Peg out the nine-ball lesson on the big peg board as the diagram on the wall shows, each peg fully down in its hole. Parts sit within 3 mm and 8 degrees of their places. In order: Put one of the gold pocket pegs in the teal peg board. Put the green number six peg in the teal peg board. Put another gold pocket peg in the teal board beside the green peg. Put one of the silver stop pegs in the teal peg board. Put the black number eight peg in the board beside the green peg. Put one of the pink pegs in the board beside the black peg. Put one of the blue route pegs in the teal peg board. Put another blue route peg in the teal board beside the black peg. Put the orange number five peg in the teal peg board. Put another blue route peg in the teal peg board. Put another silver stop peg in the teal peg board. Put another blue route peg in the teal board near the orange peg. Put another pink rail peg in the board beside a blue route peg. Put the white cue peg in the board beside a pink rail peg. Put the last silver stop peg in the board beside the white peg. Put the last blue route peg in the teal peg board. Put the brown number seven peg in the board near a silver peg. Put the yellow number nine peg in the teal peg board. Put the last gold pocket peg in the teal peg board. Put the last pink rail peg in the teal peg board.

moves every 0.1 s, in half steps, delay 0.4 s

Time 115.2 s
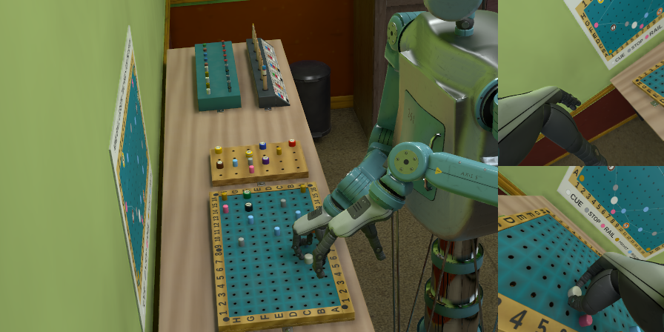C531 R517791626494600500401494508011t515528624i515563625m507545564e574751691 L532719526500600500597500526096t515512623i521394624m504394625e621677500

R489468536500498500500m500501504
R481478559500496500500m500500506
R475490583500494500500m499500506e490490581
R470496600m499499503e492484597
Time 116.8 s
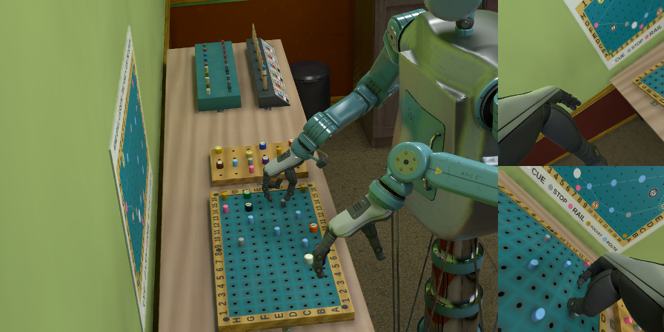C531 R499783687494600500400494499017t515524624i516569625m506543574e574729745 L532720526500600500597500526096t515512623i521394624m504394625e621676500

R467502609500496500500
R467502609501496501500
R466500607501496501500
R468502604501496499500
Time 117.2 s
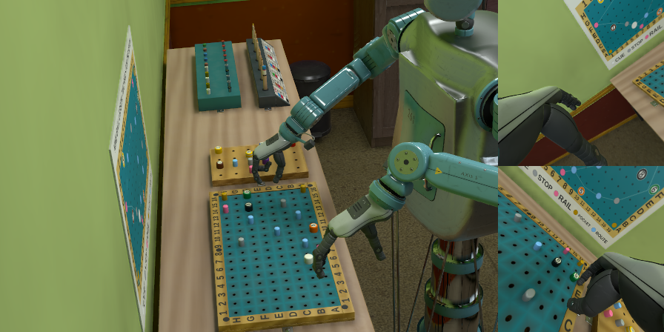C531 R492783709494600499400494496017t515524624i516569625m506543574e572712757 L532720526500600500597500526096t515512623i521394624m504394625e621677500

R472504592500496500500
R476508576
R485512551
R491514530
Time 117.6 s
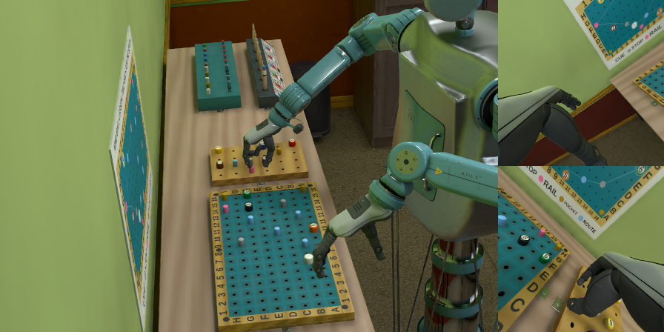C531 R485783732494600499400494493017t515524624i516569625m506543574e568699762 L532719526500600500597500526096t515512623i521394624m504394625e621677500

R495510512
R497504503
hold
hold
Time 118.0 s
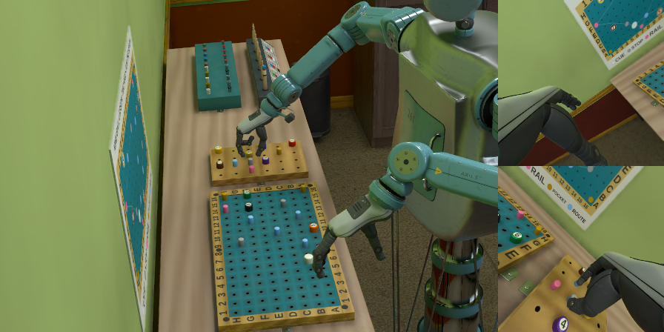C531 R481785746494600499401494491017t515524624i516569625m506543574e564696762 L532720526500600500597500526096t515512623i521394624m504394625e621677500

R501514499t500505500i499495500
R500528497
R499528499t500505500i500495500
R499518501t500504500i501494500
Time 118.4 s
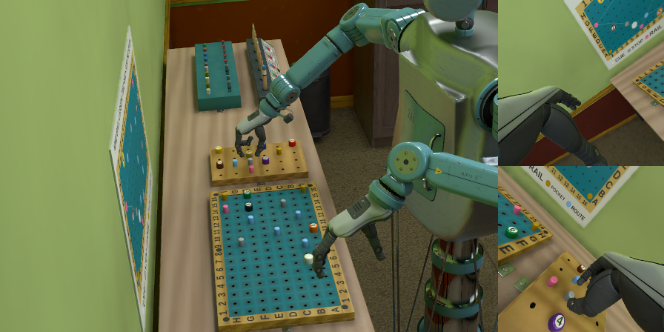C531 R481786747494600499401494491017t515524624i516569625m506543574e564696762 L532720526500600500597500526096t515512623i521394624m504394625e621677500

Rt500504500i501494500
Rt500504500i500494500
Rt500504500i500494500
R500498500t500501499i500497499
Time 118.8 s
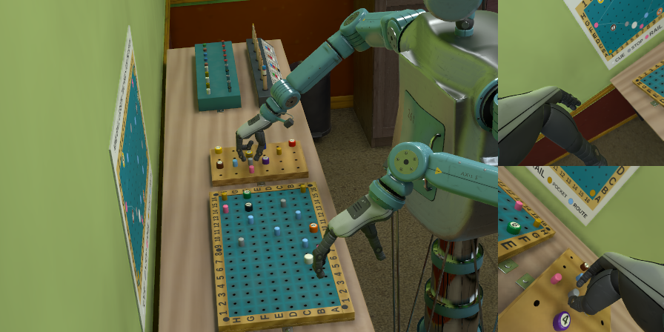C531 R480790747494600499401494491009t515529624i515564626m506543574e564701760 L532720526500600500597500526096t515512623i521394624m504394625e621677500

R500488500t501505498i501494497m500500498
R501476499t501506498i501494497m500500497
R501462496t501508498i501494498m500500497
R504458487m500500497
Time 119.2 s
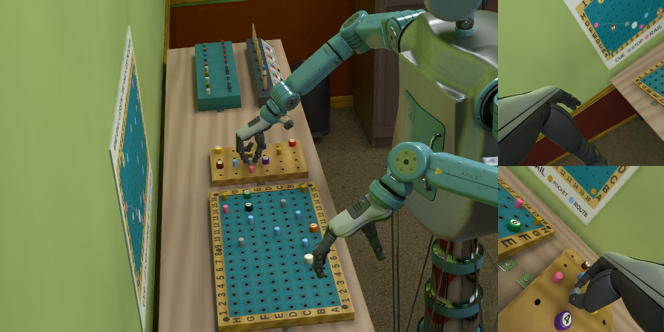C531 R480791747494600499401494491004t515532625i516559626m506543574e564701760 L532720526500600500597500526096t515512623i521394624m504394625e621677500

R509462464m500500497
R515474437i501493498m500500497
R520486414m500500497
R523496402m500500497
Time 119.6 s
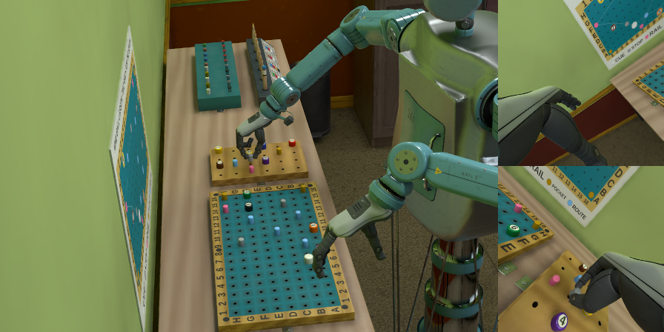C531 R481785746494600499401494491003t515532624i516558625m506544571e564695762 L532720526500600500597500526096t515512623i521394624m504394625e621677500

R525500397m500500497
R523498396e509562478
R524500394m500500497e503564473
R524500394
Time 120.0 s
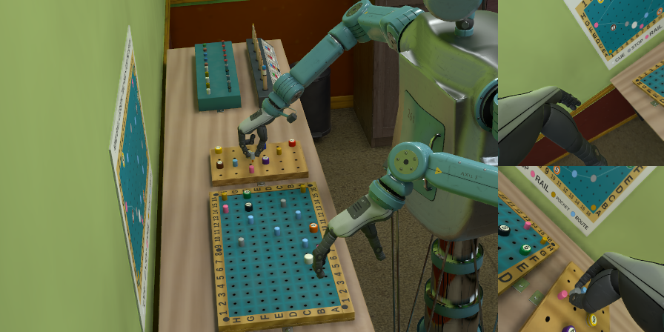C531 R484780732494600499401494491003t515533624i516558625m506544568e568698762 L532720526500600500597500526096t515512623i521394624m504394625e621677500

R524502394
R524500394
R524500394
R524500394
